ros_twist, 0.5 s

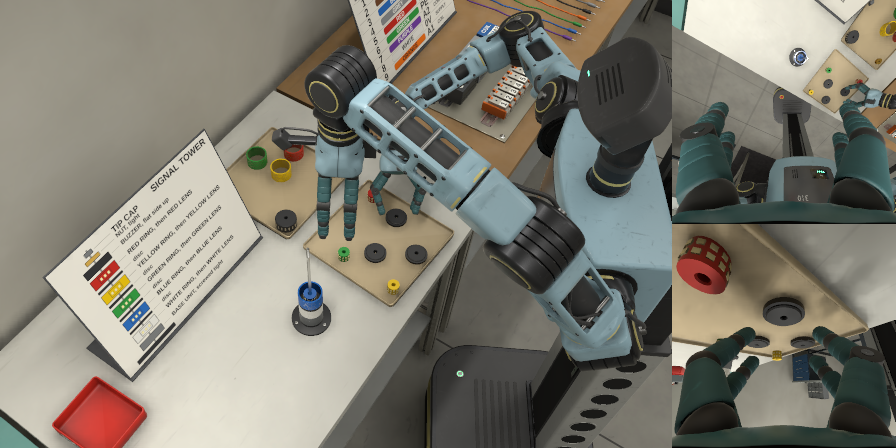R 363 -237 56, -7 64 -76, -99 -11 0, 59, tips 18 -37 131, 19 38 131, -19 37 131, -19 -37 131. L 469 99 516, 0 0 -100, 0 -100 0, 112, tips 19 66 131, 19 -66 131, -19 -66 131, -19 66 131. Base. Camera 421 740 1331, 5 -58 -81, -100 -9 0

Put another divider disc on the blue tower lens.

right_twist: {linear: {x: -0.001, y: 0.004, z: -0.032}, angular: {x: 0.00, y: 0.00, z: 0.00}}
right_gripper: {position: 0.059}
right_thumb: {thumb_x: 0.000, thumb_y: 0.000, thumb_z: 0.000}
right_index: {index_x: 0.000, index_y: 0.000, index_z: 0.000}
right_middle: {middle_x: 0.000, middle_y: 0.000, middle_z: 0.000}
right_ring: {ring_x: 0.000, ring_y: 0.000, ring_z: 0.000}
left_twist: {linear: {x: 0.000, y: 0.000, z: 0.000}, angular: {x: 0.00, y: 0.00, z: 0.00}}
left_gripper: {position: 0.112}
left_thumb: {thumb_x: 0.000, thumb_y: 0.000, thumb_z: 0.000}
left_index: {index_x: 0.000, index_y: 0.000, index_z: 0.000}
left_middle: {middle_x: 0.000, middle_y: 0.000, middle_z: 0.000}
left_ring: {ring_x: 0.000, ring_y: 0.000, ring_z: 0.000}
cmd_vel: {linear: {x: 0.000, y: 0.000}, angular: {z: 0.000}}
